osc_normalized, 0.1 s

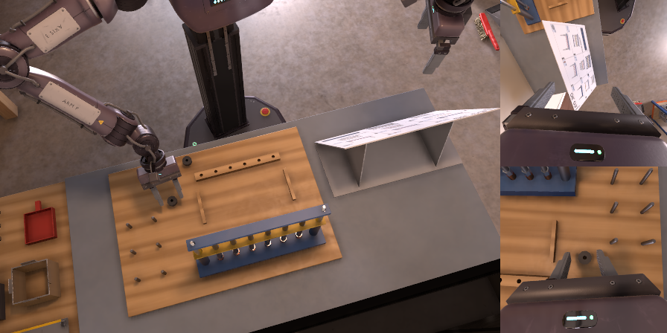R 361 -353 65, 50 -4 -87, -8 -100 0, 50. L 464 298 475, 0 0 -100, -86 50 0, 110. Base. Camera 831 -284 1216, -36 15 -92, 45 89 -3

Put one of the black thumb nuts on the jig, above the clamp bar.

[-0.001, -0.003, -0.018, 0.000, 0.001, -0.007, 0.10, 0.000, 0.000, 0.000, 0.000, 0.000, 0.000, -1.00, 0.000, 0.000, 0.000]
